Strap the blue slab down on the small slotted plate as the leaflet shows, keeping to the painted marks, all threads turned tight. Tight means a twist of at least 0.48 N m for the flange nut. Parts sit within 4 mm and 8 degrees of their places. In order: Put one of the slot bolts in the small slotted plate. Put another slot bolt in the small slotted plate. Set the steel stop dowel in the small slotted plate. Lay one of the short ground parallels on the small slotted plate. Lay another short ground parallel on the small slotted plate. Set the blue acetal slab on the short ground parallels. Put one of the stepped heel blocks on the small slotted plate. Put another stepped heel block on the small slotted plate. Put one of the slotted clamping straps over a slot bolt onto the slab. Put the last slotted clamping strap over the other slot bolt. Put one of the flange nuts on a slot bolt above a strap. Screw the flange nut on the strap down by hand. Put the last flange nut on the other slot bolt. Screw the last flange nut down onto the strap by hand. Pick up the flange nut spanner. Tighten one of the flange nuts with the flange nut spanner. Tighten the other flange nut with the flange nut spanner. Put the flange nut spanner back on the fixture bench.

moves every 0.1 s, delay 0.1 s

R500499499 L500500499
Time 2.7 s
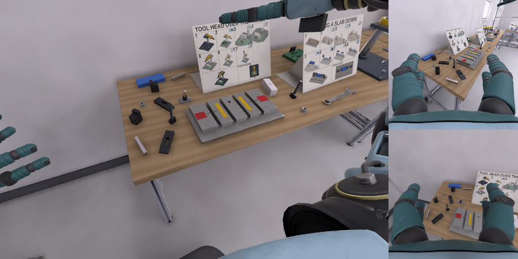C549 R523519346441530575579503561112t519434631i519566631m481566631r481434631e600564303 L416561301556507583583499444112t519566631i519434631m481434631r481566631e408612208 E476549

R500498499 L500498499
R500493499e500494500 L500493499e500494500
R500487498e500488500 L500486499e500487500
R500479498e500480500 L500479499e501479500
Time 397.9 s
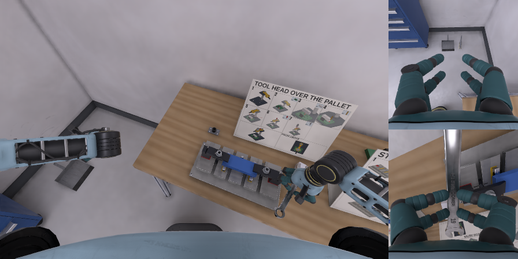C557 R584658291500600501426499567010t519487607i519513607m481513607r481486607e614579224 L399638327431564533544500590030t518523631i519477631m481477631r481523631e379565276 E500557

hold
hold
hold
hold
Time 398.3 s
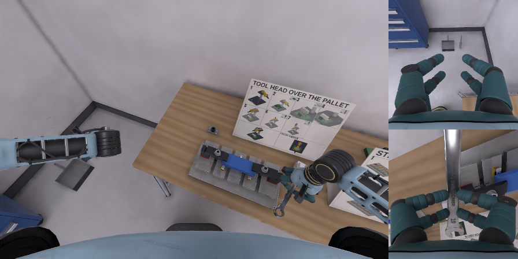C557 R584658291500600501426499567010t519487607i519513607m481513607r481486607e615579224 L399639328431565533543500590030t518523631i519477631m481477631r481523631e380565276 E500557

hold
hold
hold
hold
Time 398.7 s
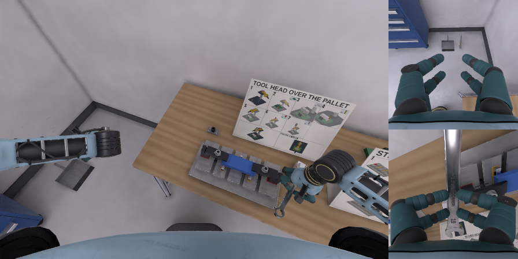C557 R584658291500600501426499567010t519487607i519513607m481513607r481486607e614579225 L399639328431564533543500590030t518523631i519477631m481477631r481523631e379565277 E500557

hold
R499491499500497500500
R499483499500492500500
R494472500500485500500
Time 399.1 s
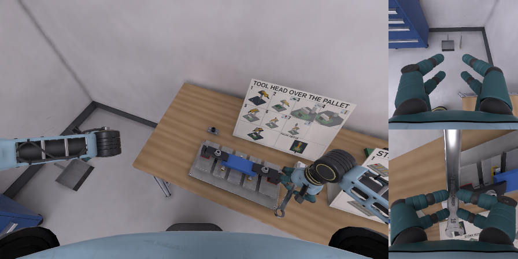C557 R584656291500600501424499565010t519487607i519513607m481513607r481486607e615577224 L399639328431564533544500590030t518523631i519477631m481477631r481523631e380565276 E500557

R486468502500479500500
R467471508500473500500
R451479512500469500500e499512537
R437488516500466500500e484539540
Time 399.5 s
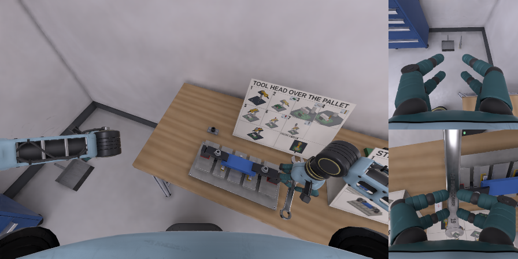C557 R576648294500600501409499542010t519487607i519513607m481513607r481486607e617574232 L399639328431564533543500590030t518523631i519477631m481477631r481523631e379565277 E500557

R429494518500465500500
R423497520500464501500
R423499520500464501500
R428504519500464501500t500508495m500485487r500515488
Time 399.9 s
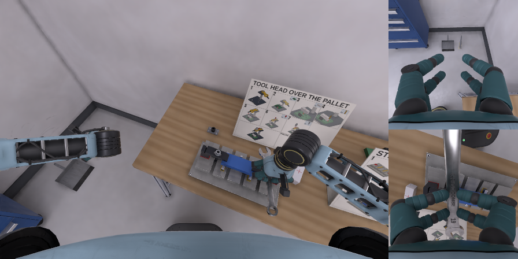C557 R553647300499600500400499504009t519487607i519512607m481513607r481486607e606593245 L399639328431564533543500590030t518523631i519477631m481477631r481523631e379565276 E500557

R438513516501465500500
R458528510501470500500
R478540504501477500500
R493547500500486501500
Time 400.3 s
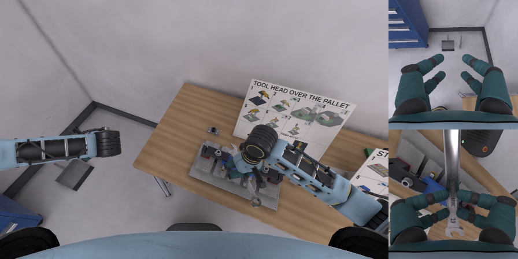C557 R537654305500600500405500469009t519487607i519512607m481513607r481486608e596601255 L399639327431565533544500590030t518523631i519477631m481477631r481523631e380565276 E500557

R500547498
R502541498
R502532499501500501500
R502520499
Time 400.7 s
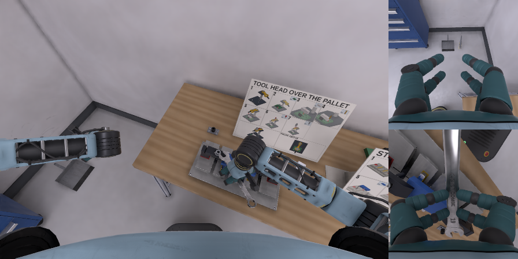C557 R536668305500600499407499462009t519486608i519512607m481512607r481486608e593603255 L399639328431564533544500590030t518523631i519477631m481477631r481523631e380565276 E500557

hold
Rt500509494i500486488m500486488r500516486
hold
hold
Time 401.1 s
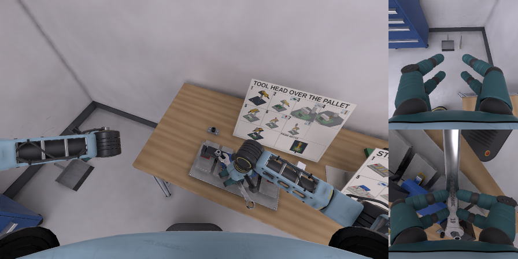C557 R537671305499600500407499463009t519486608i519512607m481512607r481486608e593604254 L399639328431564533544500590030t518523631i519477631m481477631r481523631e380565276 E500557

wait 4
R501499498
hold
hold
hold
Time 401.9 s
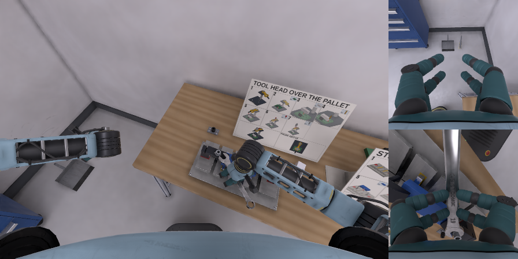C557 R537671305499600500407499463009t519486608i519512607m481512607r481486608e593603254 L399639328431564533544500590030t518523631i519477631m481477631r481523631e380565276 E500557

R498500502501500499500
R496501504502501498500
R495501506502501498500
R495500506
R495499506501500499500
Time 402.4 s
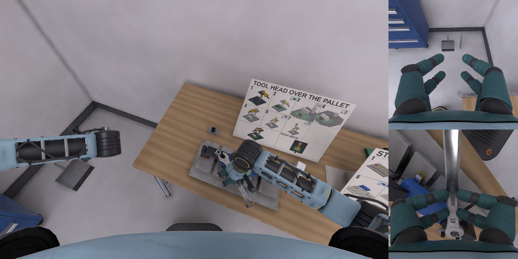C557 R536671306501600501407501464009t519486608i519512607m481512607r481486608e591604255 L399639328431564533544500590030t518523631i519477631m481477631r481523631e380565276 E500557

R495499506
hold
hold
R499499500
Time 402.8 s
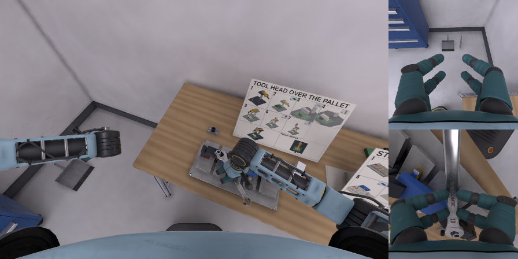C557 R534671308502600502407502463009t519486608i519512607m481512607r481486608e590605257 L399639328431564533544500590030t518523631i519477631m481477631r481523631e380565276 E500557

hold
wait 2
R499500501t500509493i500486489m500486489r500516485
R497501504
R495502506
